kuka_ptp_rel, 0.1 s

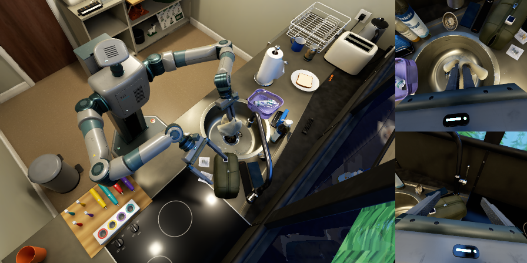R joints 102 24 -77 96 -128 76 -119, 798 -31 1130, 84 19 -51, 22 -97 0, 128. L joints 106 54 -83 112 82 -84 51, 661 286 1016, 51 -7 -86, -13 -99 1, 10. Torso joints 556. Base. Camera 921 -347 2065, -30 37 -88, 73 68 4

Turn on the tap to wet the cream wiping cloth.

R: PTP_REL {A1 0.63, A2 0.56, A3 0.52, A4 3.23, A5 1.65, A6 2.60, A7 1.90}
L: PTP_REL {A1 1.02, A2 0.13, A3 0.45, A4 -0.65, A5 3.09, A6 -2.55, A7 -0.04}
L: GRIP(6.2)
